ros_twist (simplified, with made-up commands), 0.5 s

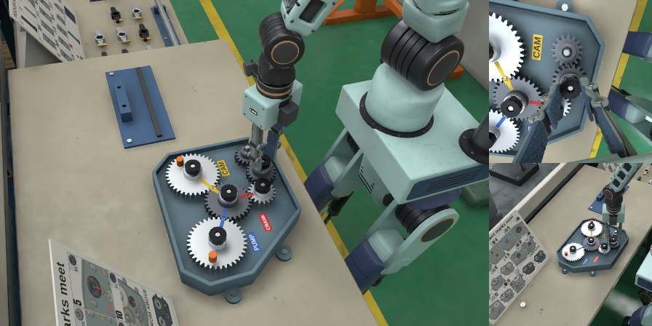R 298 -32 101, 0 -1 -100, -91 -42 0, 31. Base. Camera 605 551 828, -27 -60 -75, -94 34 7

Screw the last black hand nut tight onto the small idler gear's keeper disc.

twist: {linear: {x: 0.000, y: 0.000, z: 0.000}, angular: {x: 0.00, y: 0.00, z: 0.00}}
gripper: {position: 0.046}
cmd_vel: {linear: {x: 0.000, y: 0.000}, angular: {z: 0.000}}
